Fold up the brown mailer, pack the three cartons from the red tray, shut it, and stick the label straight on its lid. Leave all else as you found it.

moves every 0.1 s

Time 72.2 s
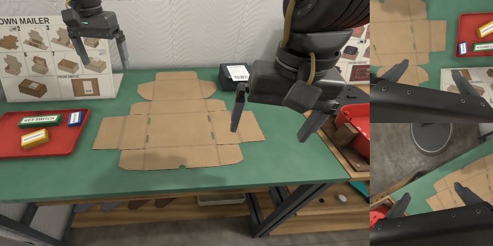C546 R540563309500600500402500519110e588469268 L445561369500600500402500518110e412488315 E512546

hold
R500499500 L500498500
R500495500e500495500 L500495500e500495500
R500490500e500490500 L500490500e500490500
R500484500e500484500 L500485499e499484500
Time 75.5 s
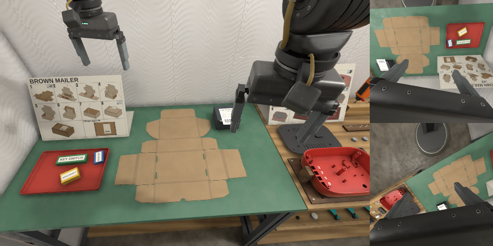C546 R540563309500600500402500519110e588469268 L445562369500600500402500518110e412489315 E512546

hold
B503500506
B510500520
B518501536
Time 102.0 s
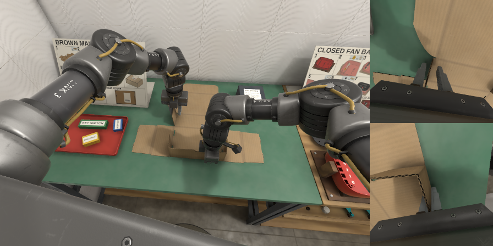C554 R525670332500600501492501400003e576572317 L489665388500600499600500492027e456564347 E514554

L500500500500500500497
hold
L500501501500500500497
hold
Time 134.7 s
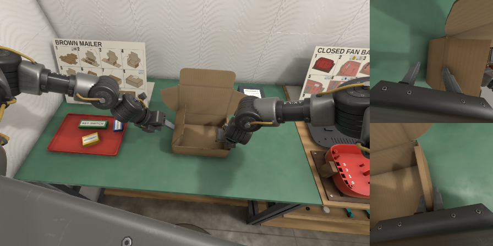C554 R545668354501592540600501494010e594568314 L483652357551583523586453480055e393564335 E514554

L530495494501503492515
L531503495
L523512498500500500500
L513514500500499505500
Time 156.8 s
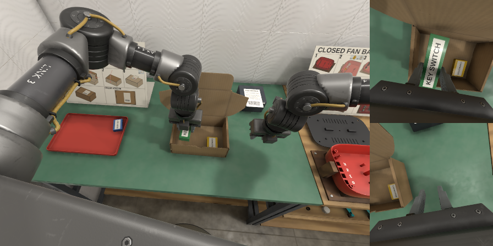C554 R569644343502596528600500493031e618547305 L505648353502599516599500487039e450553348 E514554

L540502500
L516501499501498499500
hold
hold
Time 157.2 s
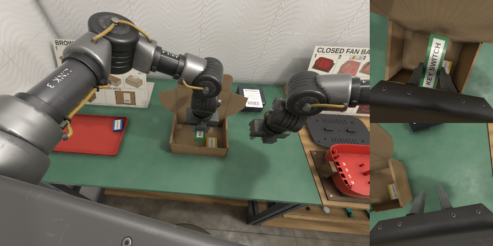C554 R569644343502596528600500493031e617548305 L516649353501599517600500492039e461554347 E514554

hold
L500500500
L501500500
hold
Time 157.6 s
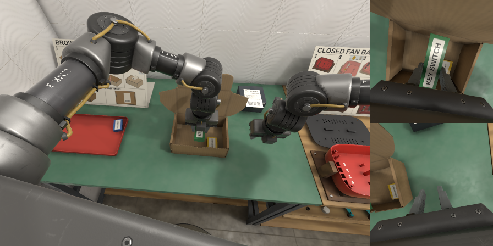C554 R569644343502596528600500493031e617548305 L515649353502598517600500492039e460554347 E514554

L500500500
L500500500500499500500
L500500500
hold
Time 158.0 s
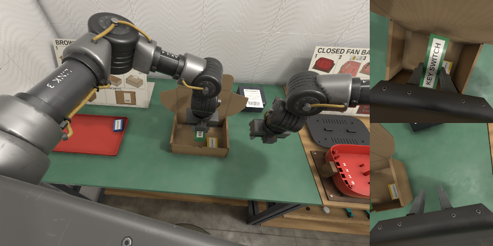C554 R569644343502596528600500493031e618548305 L516649353501599517600500493039e461554347 E514554

hold
L500518500
L499536500
L499547499
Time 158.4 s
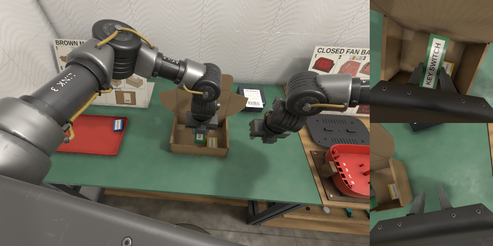C554 R569644343502596528600500493031e618548305 L516656353501599517600500493039e462560346 E514554

L500544500
L500532500500501500500
L500519500501501500508
L500507500
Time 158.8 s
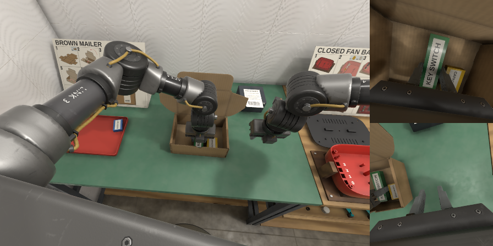C554 R569644343502596528600500493031e618548305 L516669354501599517600500492040e463569344 E514554

hold
hold
hold
L500500500
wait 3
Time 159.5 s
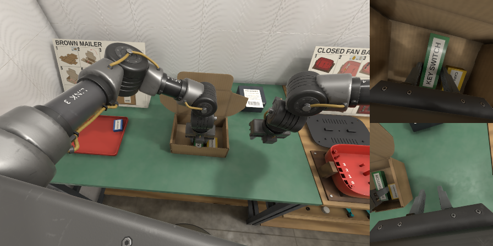C554 R569644343502596528600500493031e618548305 L516670353501598518600500492047e463570344 E514554

hold
L499500500
hold
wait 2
L500475499
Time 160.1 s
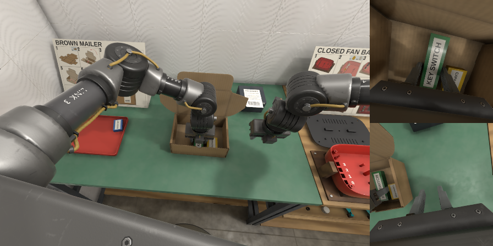C554 R569644343502596528600500493031e618548305 L515670353501598518600500492047e463570344 E514554

L499451499499500500500e494464508
L491443500e486457510
L479454498498499501500
L462469498497498501500
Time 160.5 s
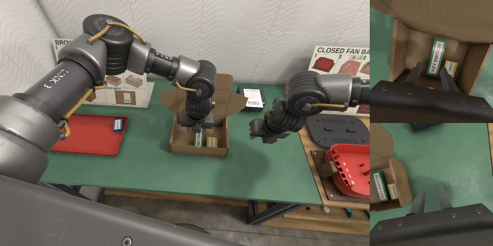C554 R569644343502596528600500493031e617547305 L510649353501599516600500493047e457556347 E514554

L447482499496498500500
L436492498495499500500
L432495499495499500500
L432498502496498501500e435493496
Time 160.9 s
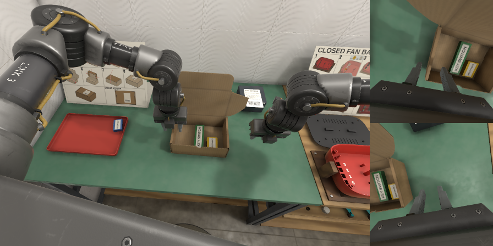C554 R569644343502596528600500494031e618547305 L485646352501599510600500495047e434552349 E514554

L433500507498496501500e437493492
L437503513499495501500
L436506520500494501503
L438507526501493500500
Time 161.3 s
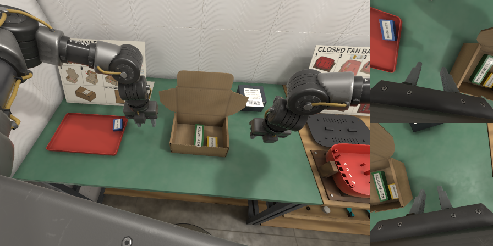C554 R569643343502596528600500494031e618547305 L459646358499600509600500502048e409549344 E514554

L437510529502492500500
Re500499500 L439510530502492500500e459502481
L440512530502492500500e465503481
L442517530502492500500e473507484
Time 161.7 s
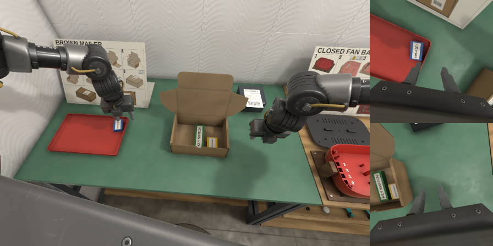C554 R569645343502596528600500493031e618548305 L435652369499599512599500513050e392552336 E514554

L447521527502493501500e480511487
L464515518502496501500e488508492
L486506507
hold
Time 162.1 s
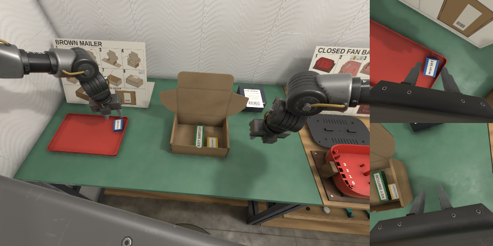C554 R569644342502596528600500493031e618547305 L422657375497599513598500518050e387555331 E514554

hold
hold
hold
L500512500
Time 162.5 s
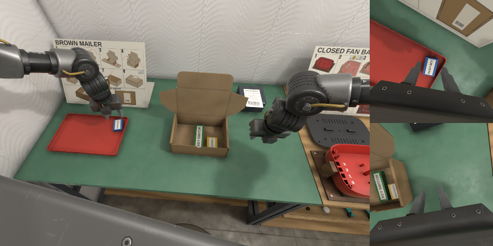C554 R569644343502596528600500493031e618547305 L422657375497599513598500518050e386555332 E514554

L499522499
L499528499
L500525500501500499497
L501519500501500499496
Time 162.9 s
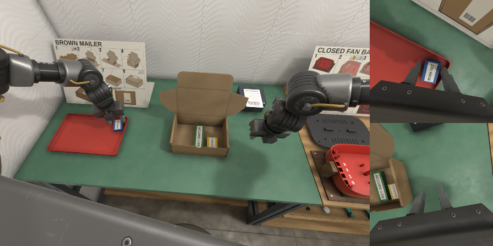C554 R569644343502596528600500493031e618547305 L422668375498599514598500518050e388560332 E514554

L501512499
L501505500500500500497
hold
L501499500500500500497
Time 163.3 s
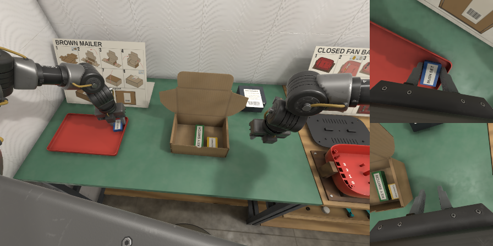C554 R569644343502596528600500493031e618547305 L423670375498599514598500518040e389563333 E514554

hold
L500500500500500500497
hold
hold
L501483499
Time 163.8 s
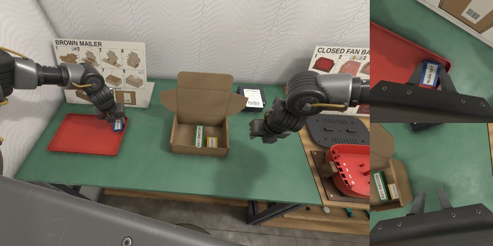C554 R569644343502596528600500493031e618547305 L423669375498599514598500518039e389563333 E514554

L505466497
L517459492500502500500e497475501
L530464484500504500500e505479505
L542471479500506500500e515485510
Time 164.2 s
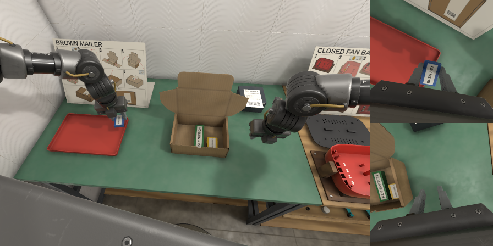C554 R569645343502596528600500493031e618548305 L431655371499599514599499514039e388555333 E514554

L551477475500506500500e522488514
L555484473499507500500
L556488472499507500500
L557491472500507500500
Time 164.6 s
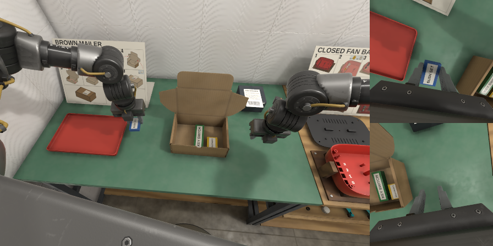C554 R569644343502596528600500493031e618547305 L453648360500599514600499505039e398551339 E514554

L557493473500507500500
L558495479500507500500e552497518
L558498485499506500500
L560501492499504500500
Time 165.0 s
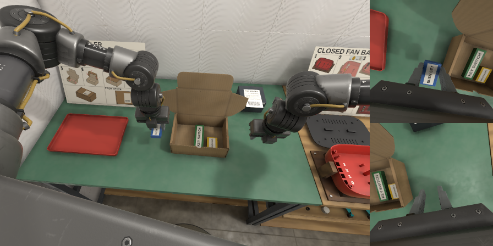C554 R569645343502596528600500493031e618548305 L476647353501599514600500496039e419551347 E514554

L562504496500503500500
L563505500500503500500
L559505501
L538503501
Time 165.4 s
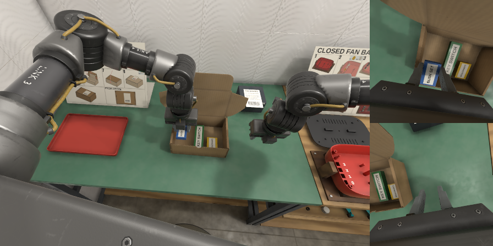C554 R569645343502596528600500493031e617548305 L500649353501599513600500493039e443554349 E514554

L516501500
hold
hold
hold
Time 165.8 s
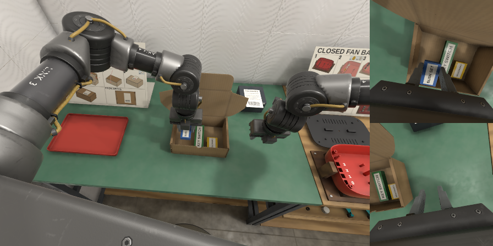C554 R569644343502596528600500493031e618548305 L502649353501599513600500493039e448555349 E514554

hold
L501518500
L500536500501501500500e503522498
L498548500
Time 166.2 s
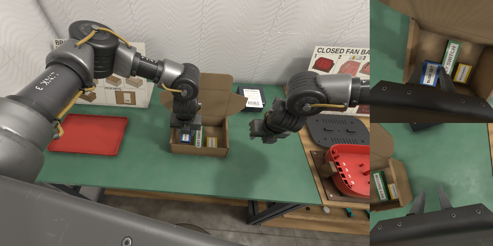C554 R569644343502596528600500494031e617547305 L502658354501599514600500492039e448559348 E514554

L498544501
L498532500
L500519499500500500508
hold
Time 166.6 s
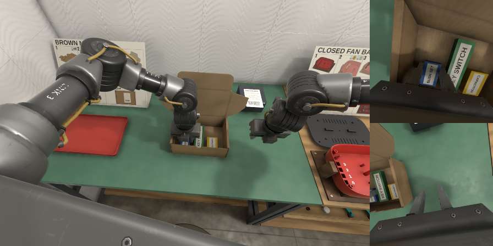C554 R569644343502596528600500493031e618547305 L502670354501599514600500492042e449568347 E514554

L500502499
hold
L499500500
hold
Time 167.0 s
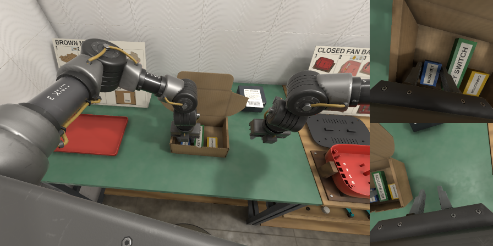C554 R569644343502596528600500493031e618547305 L502670354501599514600500492047e449569346 E514554

hold
hold
R487501501501500500500 L500476500
R473501503502501500500 L499454500
R465501504503501500500 L495443501498497498500
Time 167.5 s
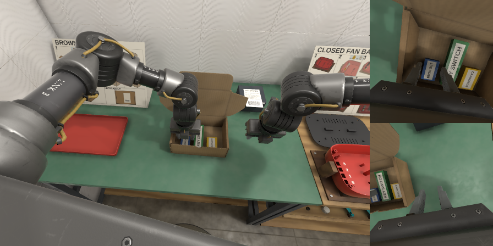C554 R564644343502596529600500493031e613548307 L501661354501599514600500492047e447563348 E514554

R465501504 L488451500495492496494e476466505
R466503503502500499500 L480460501492485493500
R468504504502500499500 L474471502489479491491
R472509503502501500500 L467478503485475489500
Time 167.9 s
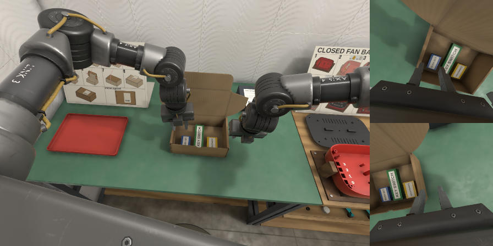C554 R551646344503595532600500492031e601550313 L495645354508600506599491511037e433553349 E514554

R477513503502501500496 L465480504484473488495
R485521502 L465482506484471487500
R491527501501500500497 L467483508484471487495
R496533500 L471484514484471487500
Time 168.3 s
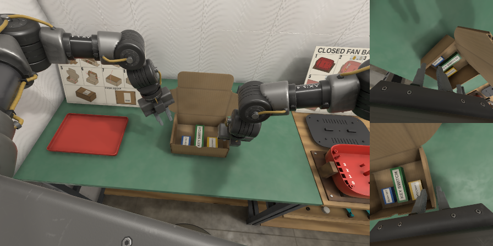C554 R544653345503594534600500492024e595557315 L481637356527596491584481551027e408554343 E514554

R499532500501500500492e494522499 L477485522485471488495
R500522500 L483488530485471489500
R500509500500500500493 L487489536485471489495
L489490540485471489500
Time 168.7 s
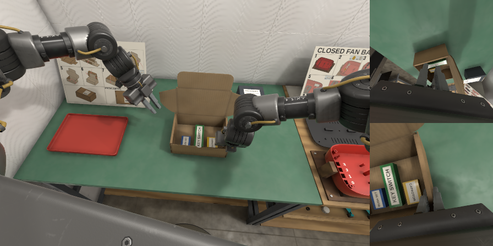C554 R543663345503594534600500492009e592564315 L473632367547587487553484583017e395556337 E514554

R500500500500500500495 L490491542485471489495
R500500500500500500495 L493492541486472489500
L498496537488475489500
R500502500 L512505525492483490500
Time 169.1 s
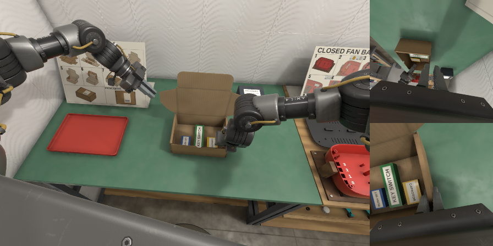C554 R543663345503594534600500492009e593564315 L469629383564576492516497599012e393561336 E514554

R500504500 L524513513496491492500
R500505500 L521512504e511510505
L509505502500499498500
hold
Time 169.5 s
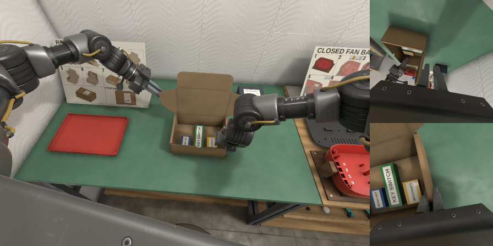C554 R543663346503594534600500492009e592564315 L476633387570571495508500600012e397566337 E514554

L499501500500500500500
hold
L501501495500501500508
L502502486499501499500
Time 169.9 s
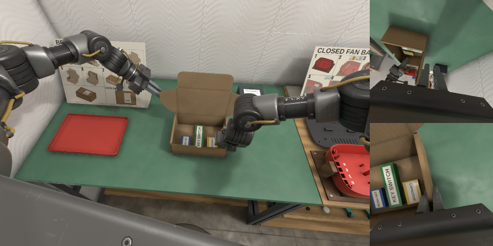C554 R543663346503594534600499492009e592564315 L476633386571571495508500600012e397566337 E514554

L502503480501500497523
L502502480505500495500
L505500483506501494517
L511499485503501492500
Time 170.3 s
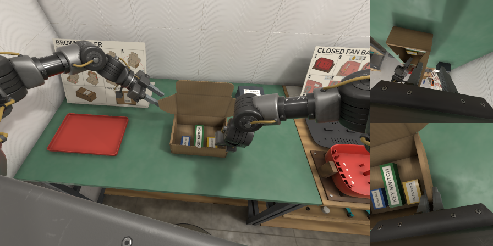C554 R543663346503594534600499493009e593564315 L477633379574567498508494599049e389569331 E514554

R501505500 L518496487500501490511
L523495489497501488500
L525492493496501488504
L528490496496500487500
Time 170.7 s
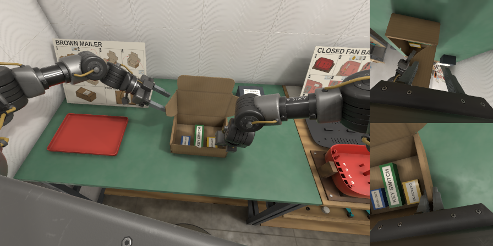C554 R543663346502594534600501492009e593564315 L485632374583555495509495599064e388575329 E514554

L528489499497501488496
L527490500497502489500
L525492501498502490490
L524495501499503491500
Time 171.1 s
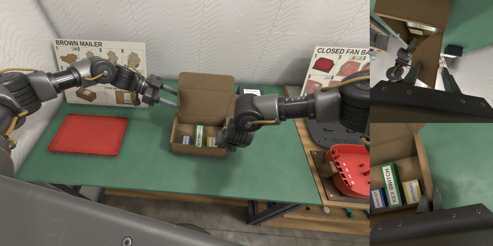C554 R543663346503594534600500491009e593564315 L495627374591542492511497599050e394580331 E514554

L522497502499503493490
L520499504499504495500
L515501503500503498479
L509501502
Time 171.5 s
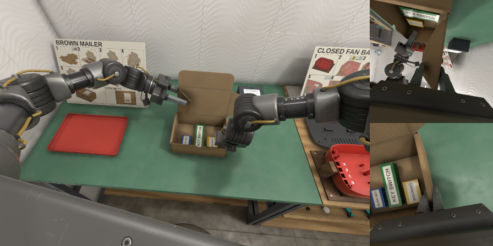C554 R543663346504594534600499491009e592564315 L503627375593535487516496599027e401582334 E514554

L503500500500500500500
hold
hold
L501500501
L501500501500500500490
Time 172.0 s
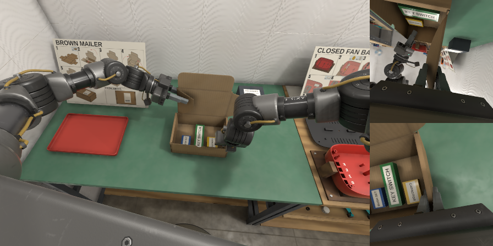C554 R543663346504594534600499491009e592564315 L504627375593535487516496599020e401583334 E514554

L501500501500500500490
L501500501500500500490
L501500501500500500491
L500500501500500500495
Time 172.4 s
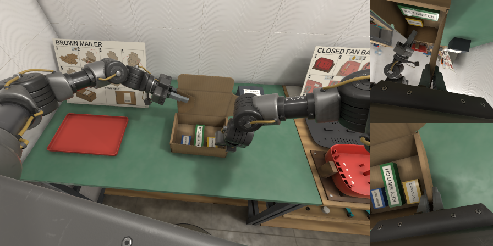C554 R543663346503594534600499491009e592564315 L504627375593535487516496599008e401582334 E514554

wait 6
L501500500
hold
hold
R500502500500500500515 L500501501
R500495500
R501477500 L501501500
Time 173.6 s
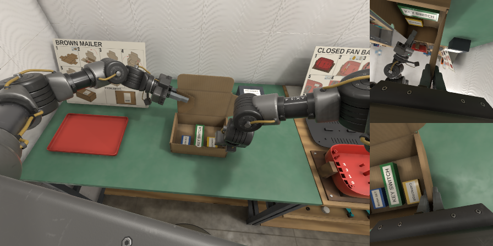C554 R543662345504594533600499491011e592564315 L504627375593534486516496599008e401582334 E514554

R504457501501499501507
R512451504500498505500 L500501499
R520457509499497509486
R529463516497496513500
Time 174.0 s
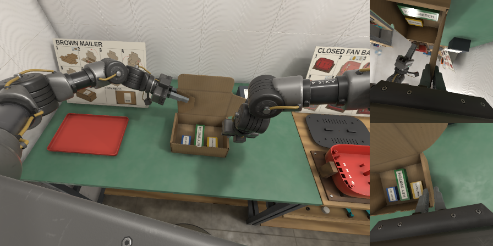C554 R547645347497594533600505493009e603552313 L504627375593534487516496599008e402583334 E514554

R534467520497495516491
R534470524497495518500e554488467
R530472528497495518500
R522474535496495516500
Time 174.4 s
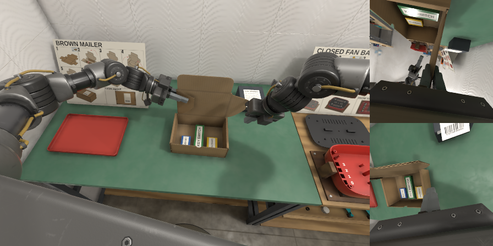C554 R560633357473592528596528499000e623547302 L503627375593534487516496599008e401583334 E514554

R516477540496496515500
R509480545496496515500
R504486542497497515500
R495500526498497515500
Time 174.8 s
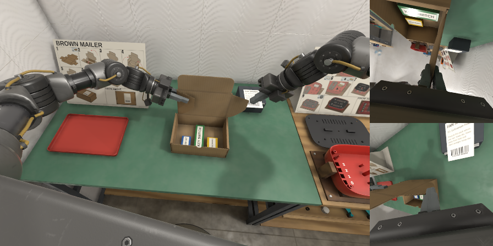C554 R564625373453586521588547502000e621548303 L504627375593534487516496599008e401583334 E514554

R487513505499497516500
R485516488501497518500
R489510479502498517500
R489504475502498512500
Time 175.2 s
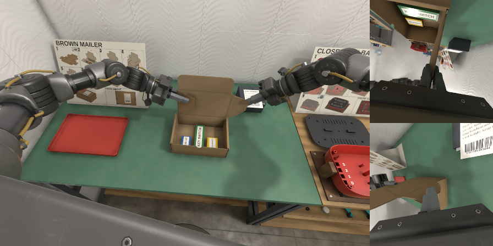C554 R559630371434573518575566505000e624558300 L504627375593534487516496599008e401583333 E514554

R485502475
R478502479
R473501483
R471502489 L500501499502499500500
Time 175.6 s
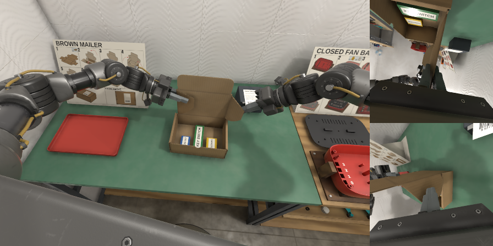C554 R552630363431570518571570507000e629562296 L503627375593534486516496599008e401583334 E514554

R472503493 L500502497504499500500
R477505494 L500502491509500499500
R483507492 L500503487514500499500
R490509489 L499505483519500499500
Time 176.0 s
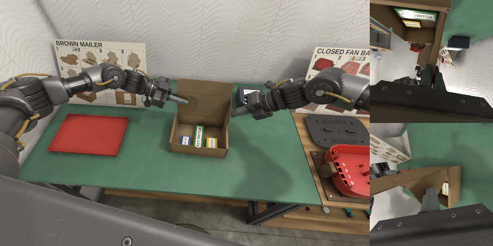C554 R544632359430570518571570507000e627565297 L503628372593535491515484598008e397584331 E514554

R495511487 L499507481520500498500e480504488
R498513486e505505495 L499508481521501498500e482505488
R498513486 L500509481521501499500
R498514488 L500511483521500499500
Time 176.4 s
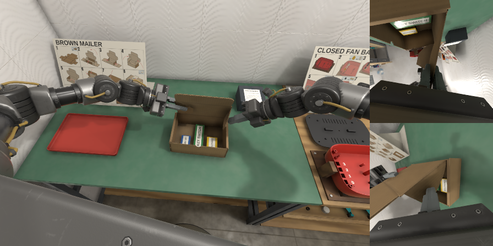C554 R542636354430570518571570507000e629566295 L503629365594534502514456589008e390585326 E514554

R498515488 L500512483521500498500
R499516489 L500513483521501498500
R499516490 L500514484520501499500
R499516492 L500514486519501499500
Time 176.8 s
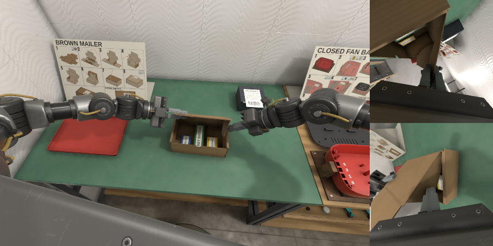C554 R542642349430570518571570507000e630570293 L502634359595530511513432572008e386590320 E514554

R499514494 L500513488517500499500
R499512496 L501512491514500499500
R499509497 L501509493510501499500
R500506498 L501506496505501500500
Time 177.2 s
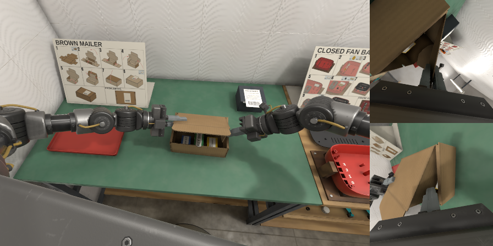C554 R542647347431570518572570507000e630573292 L502638356595525517511418556008e385594316 E514554

hold
R500501500
hold
hold
